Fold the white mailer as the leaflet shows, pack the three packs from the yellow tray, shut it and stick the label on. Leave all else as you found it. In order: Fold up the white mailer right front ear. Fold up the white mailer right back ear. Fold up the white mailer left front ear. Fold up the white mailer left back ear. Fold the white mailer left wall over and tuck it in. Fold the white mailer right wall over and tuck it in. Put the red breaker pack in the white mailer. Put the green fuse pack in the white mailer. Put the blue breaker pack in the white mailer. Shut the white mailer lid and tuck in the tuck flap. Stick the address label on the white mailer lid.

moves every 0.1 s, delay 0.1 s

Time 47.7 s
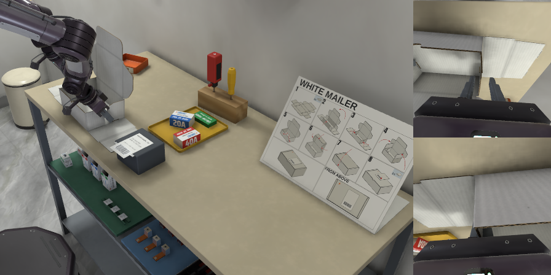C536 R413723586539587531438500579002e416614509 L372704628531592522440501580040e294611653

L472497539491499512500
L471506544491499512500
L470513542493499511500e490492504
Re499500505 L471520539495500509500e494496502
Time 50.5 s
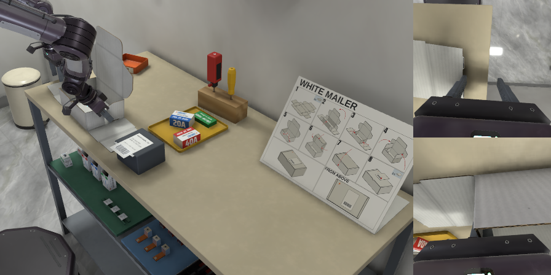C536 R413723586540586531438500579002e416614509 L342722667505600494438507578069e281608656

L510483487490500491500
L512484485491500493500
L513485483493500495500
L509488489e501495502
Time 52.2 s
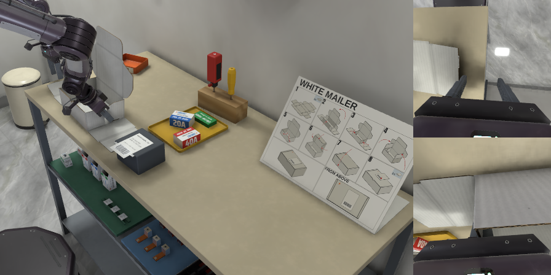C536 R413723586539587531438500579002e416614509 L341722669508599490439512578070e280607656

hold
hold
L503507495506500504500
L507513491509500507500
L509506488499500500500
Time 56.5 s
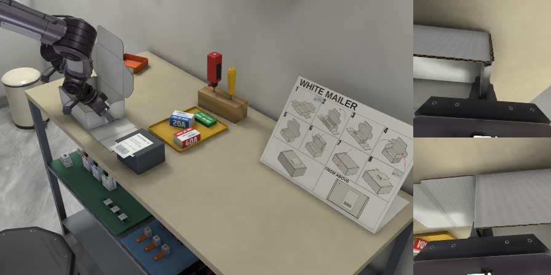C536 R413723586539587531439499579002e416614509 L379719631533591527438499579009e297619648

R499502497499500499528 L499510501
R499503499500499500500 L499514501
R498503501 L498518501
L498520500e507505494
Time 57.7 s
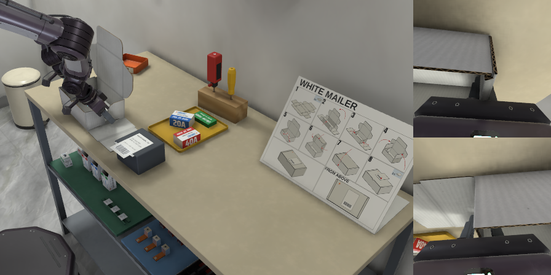C536 R412724586539587531438500579030e415614511 L379723631533590526438500579009e298620647

L499509500
L499515500
L499517500
L499518500
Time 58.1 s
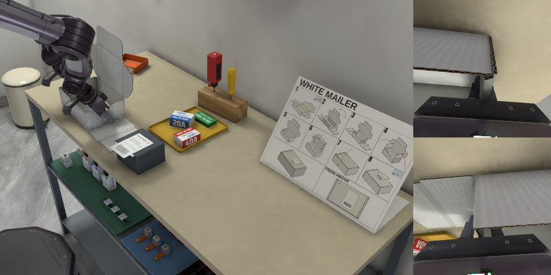C536 R413724586539587531438500579030e415614510 L379723631533591526438500579009e298620647

hold
hold
R501501501500500500500 L501501501500500500500
hold
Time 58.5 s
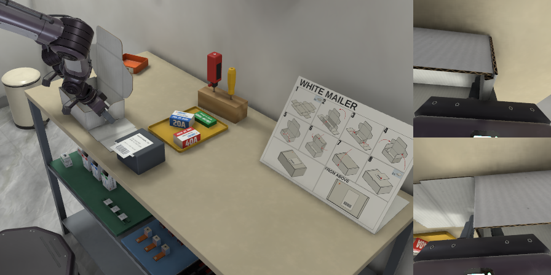C536 R412724586539587531438500579030e415614511 L379724631533591526438500578009e298620646

hold
hold
hold
R498498498 L499503500502500498500
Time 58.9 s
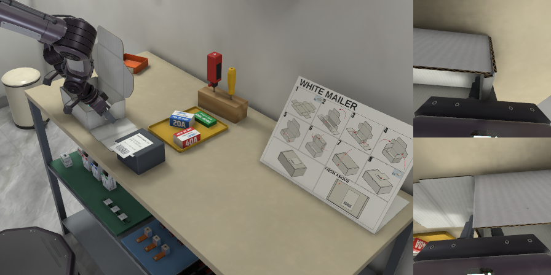C536 R413724587538587530438500579030e416614510 L380723631532591525439500579009e298620647

R499497498 L499506500502500497515
L499506500502500497500
hold
hold
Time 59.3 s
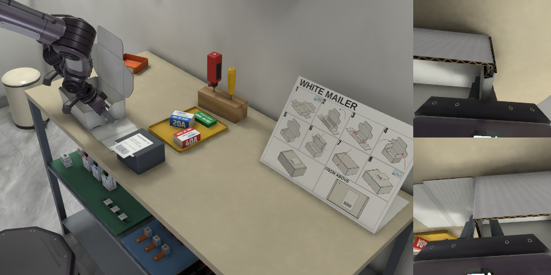C536 R413723586539587531438500579030e416613510 L380723631533591525439500579009e298620646

hold
hold
L497507500503500499500
L495508502507500503500
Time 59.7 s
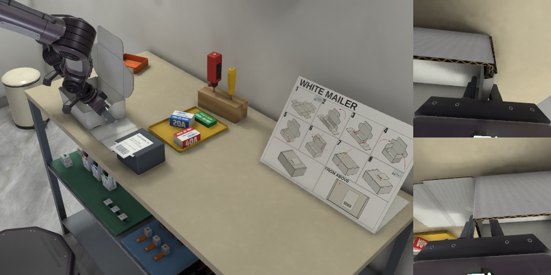C536 R413723586539587531438500579030e416614510 L380723631534591525439501579024e298620647

L494510504511500506500
L495512503509500505500
L497515500
L498516499
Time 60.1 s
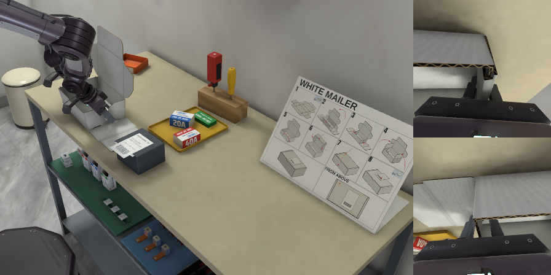C536 R413723586539587531438500579030e416613510 L379723633528590534439489579024e301622644

L498516499
hold
hold
hold
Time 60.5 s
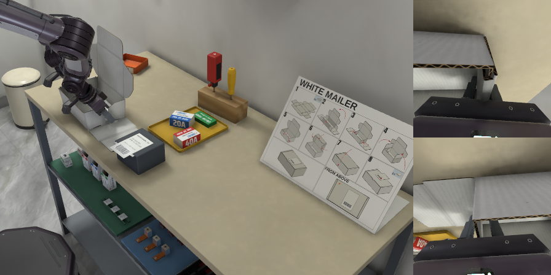C536 R413723586539587531438500579030e416614510 L379724632527591533439489579024e301622644

L498515500
hold
hold
hold
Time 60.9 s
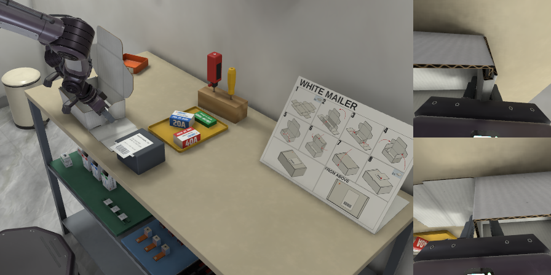C536 R413723586539587531438500579030e416614510 L379724632527591533439489579024e301622644

hold
hold
hold
hold
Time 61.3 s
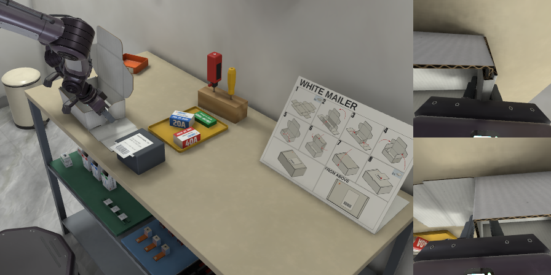C536 R413723586539587531438500579030e416614510 L379724632527591533440489579024e301622644

R503501501500501500492 L498509500
R505502501500502500470 L498505500e503498500
R504502501 L498505500e503498500
L498505500
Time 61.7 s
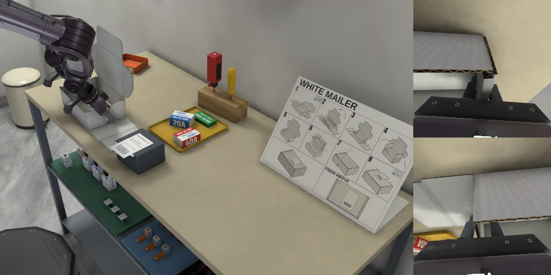C536 R414723587539587530440500580022e415614510 L379724633527590533440489579024e301622644

R500500499
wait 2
R499500499500500500500
R499502498498500502500
R497504497497500504500
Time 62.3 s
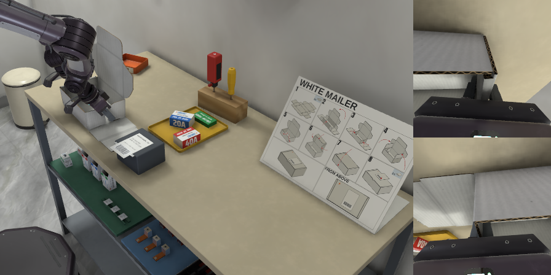C536 R414723587539587530440500580002e416614510 L379723633527590534439488579024e301621645

R496505497496500505500
R496506496495500506500
R496506496 L498508499
L498510499
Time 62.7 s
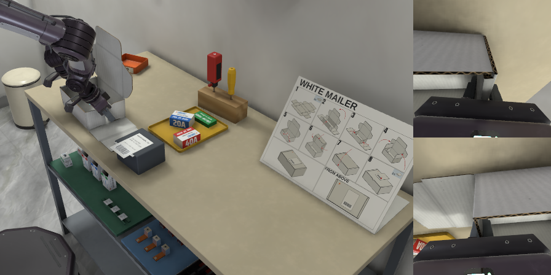C536 R414724586536589527440500580003e415614510 L379723633527590534439488579024e301621644

L498512500
L497514500
L497515500502500499500
L497516500
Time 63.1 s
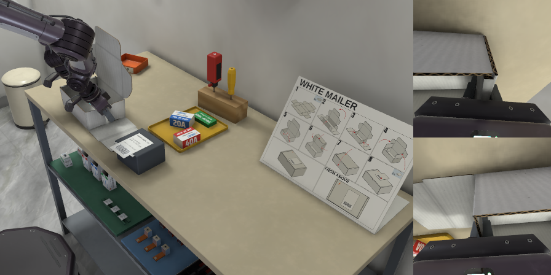C536 R414724586535590527440500580002e415614510 L379724633527590534439489579024e302621644

hold
hold
hold
R497502498499500500528 L501510499498500494484
R498500499500500499500 L505504498494500491500
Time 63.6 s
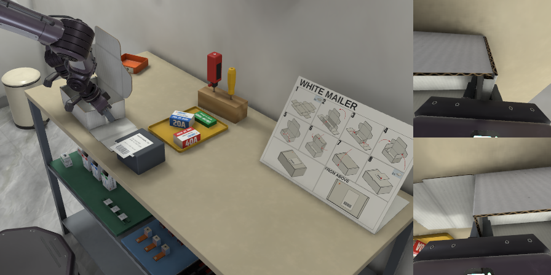C536 R414724586535590527440500580002e415615510 L379724632527591533439489579024e302622644

L504503500496499492500
R498496499
R492480494e506490493
R486465489e510484486
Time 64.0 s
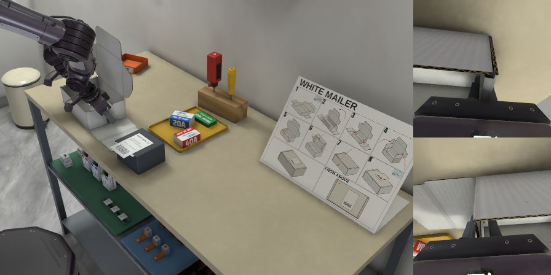C536 R413722586535590526440500580030e416613509 L381723632534591526439500579010e298620646

R483458487e509485483
R484459488500500501540e507487485 L497505502502500499497
R489466495497500504500 L491505509
R495476502493500508500 L484505518
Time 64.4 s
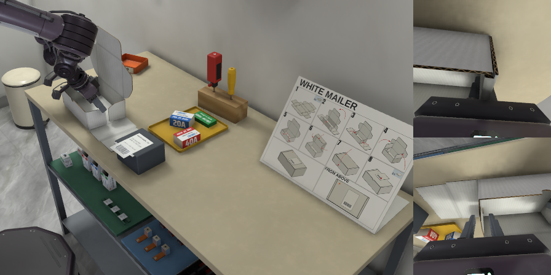C536 R406705580534590527439499580031e419607502 L381723632534591526439500579009e297620647

R502488509490500511500 L480505524e485491509
R508499511489500513500 L478505527e485490509
R514509501490500513500 L477505528501501499500e483491508
R519516487491500511500 L477505526e482492507
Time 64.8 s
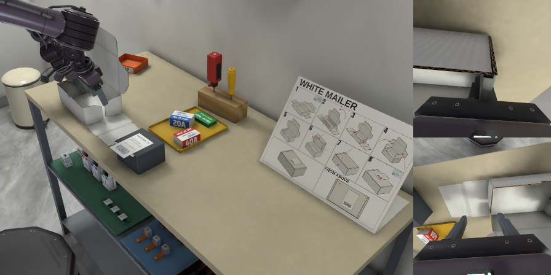C536 R408701584518597514439500579070e419606508 L373723642534590526438500579009e290615651

R523521476493500508500 L478505524
R524523469495500505500 L480505521
R524524466496500504500 L487505513
R524524468496501504500
